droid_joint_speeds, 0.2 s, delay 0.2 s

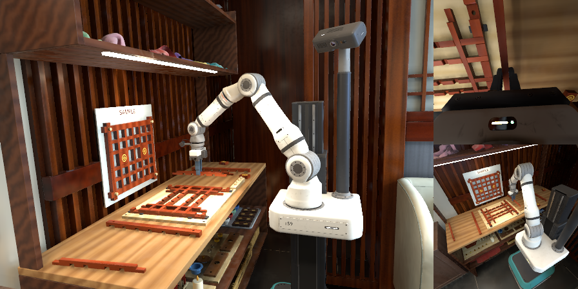R joints 104 28 99 0 53 -16, -69 -526 76, -1 0 -100, -100 -4 1, 13. Torso joints 401. Base. Camera 1335 142 455, -92 -37 -15, -37 93 -5

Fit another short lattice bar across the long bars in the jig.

[-0.44, -0.11, 0.19, 0.01, -0.09, 0.41, 1.00, 0.000, 0.000, 0.000, 0.00]
